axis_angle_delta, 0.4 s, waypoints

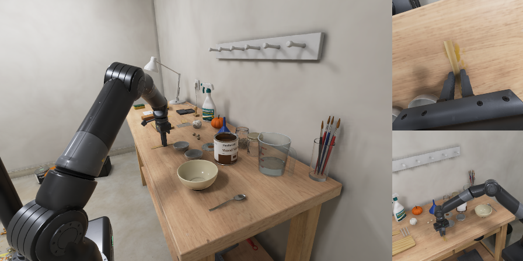R 448 544 12, 0 0 -100, -3 100 0, 16. Camera 234 -450 472, 35 86 -37, 92 -40 -6

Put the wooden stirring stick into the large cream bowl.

position: -0.2 -0.5 2.0; rotation: 0.47 0.03 -0.88 0.2; gripper: 0.0
